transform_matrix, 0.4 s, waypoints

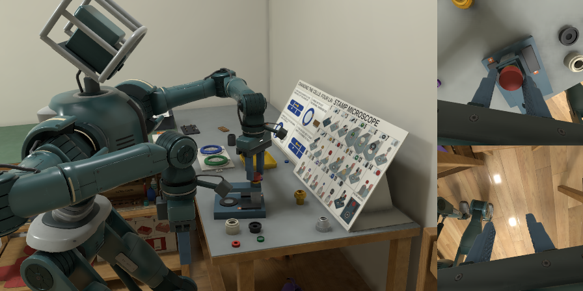R 342 -321 149, -1 -1 -100, 31 -95 1, 47. L 431 136 116, 0 0 -100, -50 -87 0, 39. Base. Camera 566 -1007 616, -19 92 -33, 98 19 -5
right matrix: 0.951 0.308 -0.005 0.342 0.308 -0.951 -0.007 -0.321 -0.007 0.005 -1.000 0.149; gripper: 0.047
left matrix: 0.868 -0.497 0.004 0.431 -0.497 -0.868 0.001 0.136 0.003 -0.003 -1.000 0.116; gripper: 0.039
base: 0.000 0.000 0.000

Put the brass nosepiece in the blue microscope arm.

left matrix: 0.891 -0.454 0.006 0.462 -0.454 -0.891 0.001 0.147 0.005 -0.003 -1.000 0.142; gripper: 0.048
